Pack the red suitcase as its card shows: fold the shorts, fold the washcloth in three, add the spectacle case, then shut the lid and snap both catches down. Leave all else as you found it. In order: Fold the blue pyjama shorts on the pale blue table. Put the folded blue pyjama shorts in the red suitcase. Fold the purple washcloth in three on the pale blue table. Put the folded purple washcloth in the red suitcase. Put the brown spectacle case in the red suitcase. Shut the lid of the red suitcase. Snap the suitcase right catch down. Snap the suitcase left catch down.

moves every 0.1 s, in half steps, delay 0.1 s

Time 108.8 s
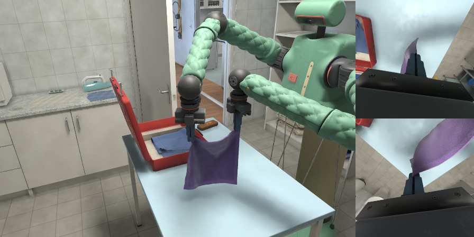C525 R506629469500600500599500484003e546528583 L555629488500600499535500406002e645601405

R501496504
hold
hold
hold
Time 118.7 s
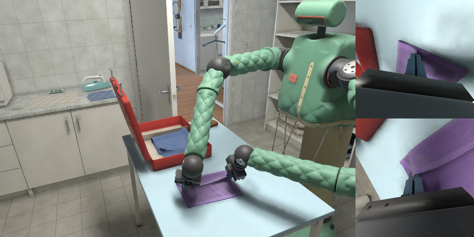C525 R497701488482586549598521499003e548577558 L552700503481586548524552418002e666639407

L503500505502500500500
hold
hold
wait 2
R502496502498500500510 L502496502500500500510
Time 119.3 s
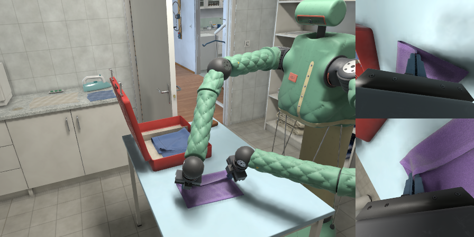C525 R497701488482585550598521499003e548579557 L553701503481585549524553418002e668639407

R502494500498498500515 L502494500498500500516
R504490499498496500500 L503492496
R510486492496496499504e497526504 L504488491496500499512
R513478478493492494500e490534510 L508480481495500497500
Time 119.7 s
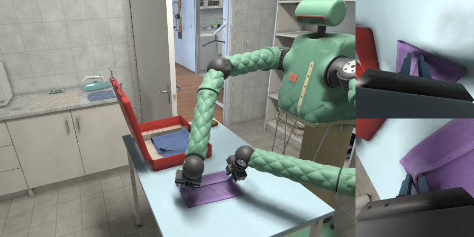C525 R498701488482585549598521500018e548578557 L553700503481585549524552418018e668639407

R515474468492488490503e491540506 L510474473493500496500
R515474468492482488500e491540506 L510476473491500496500
R513478474492478488500e487540512 L509480477491500496504
R510482482492474488500e485540515 L506486481491500496500
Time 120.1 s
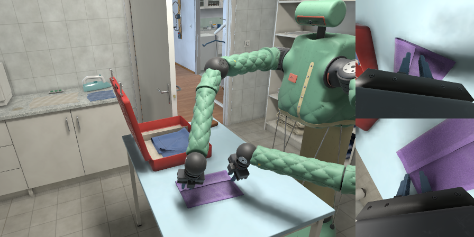C525 R501697482483589543599515508025e545579561 L554696497483588544525547416022e669635405

R507484485495470487503e486544518 L504488482491500496500
R505486487495468487500e487548516 L503488484491500496500
R505488487495470487500e489550514 L505488485491500496503
R504488489495470487500 L505490487490500498500
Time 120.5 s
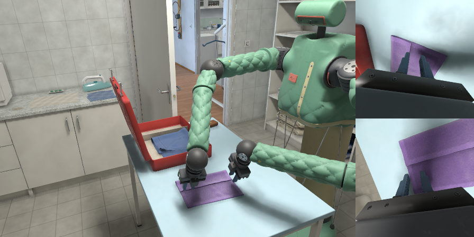C525 R502694477483592535596506529028e540582568 L555694493485591538527541413026e669632404

R506488491495470487500 L502490488492502498500
R506488491495468487500 L502490490493502496500
R504490491497468487504 L504492491491500496500
R502490490495470487500 L502492492491500496500
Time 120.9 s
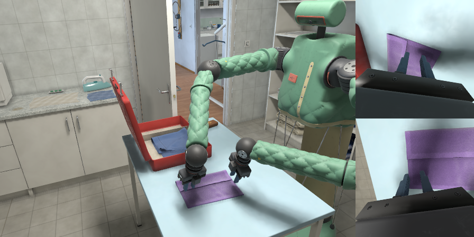C525 R503692475486595528587498550028e537584572 L556693490488594533527535410029e668630404

R502492492495470487505 L502492490491500496504
R501492494495470487500 L502494490490500498500
R504494493495468487500 L502494490490500498500
R504494493494468489500 L504494493493500496500
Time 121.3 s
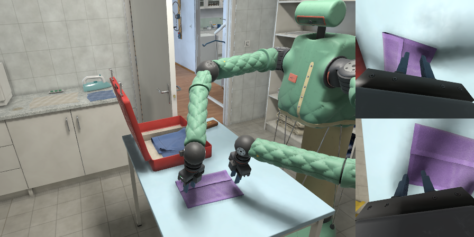C525 R503691472490597522573492568033e536585574 L556692487490596526528528408032e666629404

R504496491496468489500 L504496493493500496500
R504496493496468491500 L504500493493500496500
R504498493495468493500 L504500493492500498500
R503500495497468495500 L504500493492500498500
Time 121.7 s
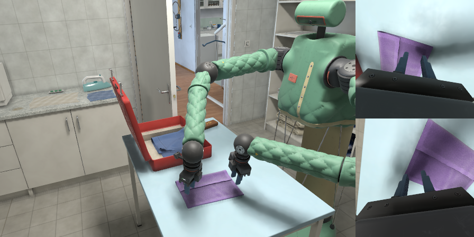C525 R503691470493598518556489582033e535587576 L556691485492597522528523407033e665628404

R505502495497466495500 L504500493493500496500
R504504493495466495500 L504502493493500496500
R502504492495468493500 L503502495492500498500
R503504495497466493500 L503504495494500499500
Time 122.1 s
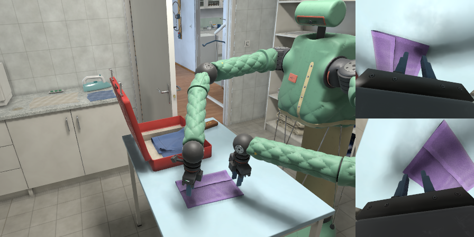C525 R504692468493599513530490595033e534589577 L557693483494599516529517406033e664628404

R505506495497466495500 L503506495494500499500
R505508495495466495500 L503506495493500496500
R503508495495466495500 L503506495493502496500
R501510494497468495500 L503508496494502499500e487498503
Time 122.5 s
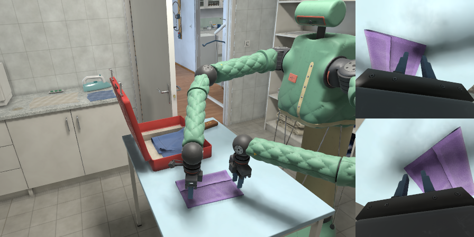C525 R504694466495599509505491599033e534592578 L557694481496599511529512405033e663628404

R503510495497470493500 L503510496494500499500
R505510495497472493500 L503508496494500499500
R502508498497474495500 L504506499495500497500
R502506500496482497500 L502502498
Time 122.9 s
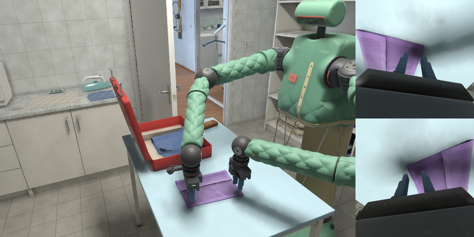C525 R504696464498600506482494598033e534596577 L558697480497600507528507404033e662627404

R502502502498490500500 L502500500496500499500
R502498502500494500500
L502498502
hold
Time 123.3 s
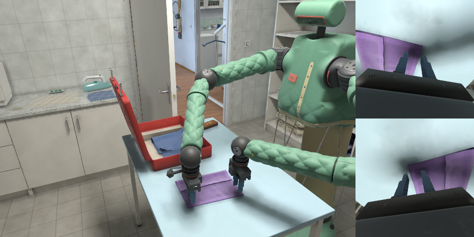C525 R505698464499600505472495596033e534597578 L558698479498600504528505404033e661627404

hold
R502502502 L502502502
R502508500 L502508502
R504512501 L502512500
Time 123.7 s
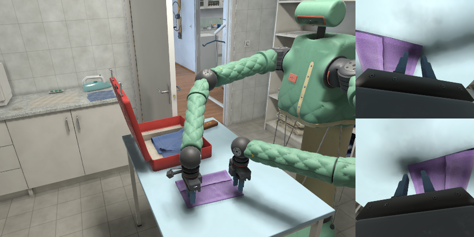C525 R505699464499600505472495596033e534597578 L558699479498600504528505404033e661628404

R502514500 L504516501
R502516502500500502500 L504518501502500500500
R502518502 L504518501
R502514502 L502514498
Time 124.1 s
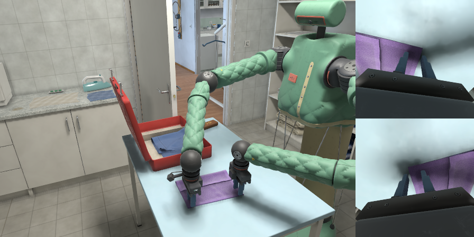C525 R505703463498600505472495596033e535600576 L558703479498600505528506404033e662629405

R502508502 L502510500
R502502502
L502498502
hold
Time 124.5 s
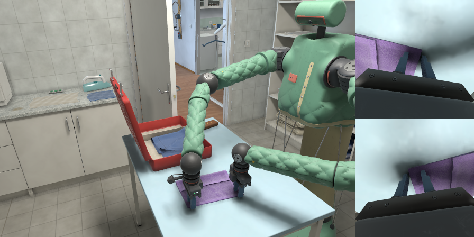C525 R505705463498600505472495596033e536602576 L559705478498600505528506404033e662630405

hold
hold
hold
R502494502
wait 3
L502498502
R502500502 L502500502
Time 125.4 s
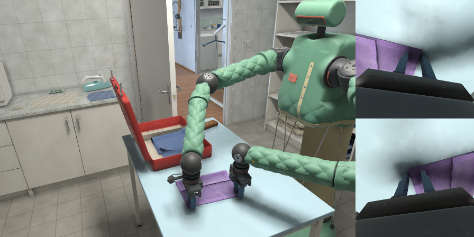C525 R505705463498600505472495596033e536601576 L559705478498600505528506404033e662630405

R502502502 L502502502
R504502503 L502502502
R501500504 L502502502
R501500504 L502502502
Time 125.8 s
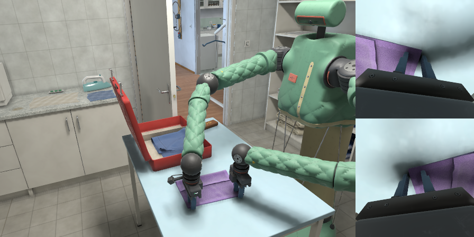C525 R505706463498600505472495596033e536602576 L559706478498600505528506404033e662631405

R502500502 L501502504
R502500502
hold
hold
R502500502498500500496 L502502502500500500496
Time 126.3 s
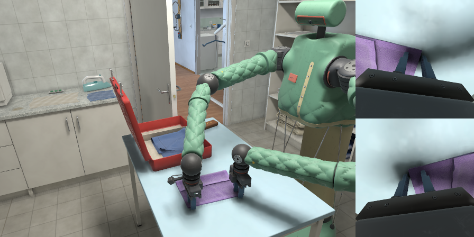C525 R505706463498600505472495596033e536602575 L559706478498600506528506404033e662631405

R501500504
R501500506500500500491 L499500506498500500491
R500502508
R500500508500500500494 L501502506498500500494
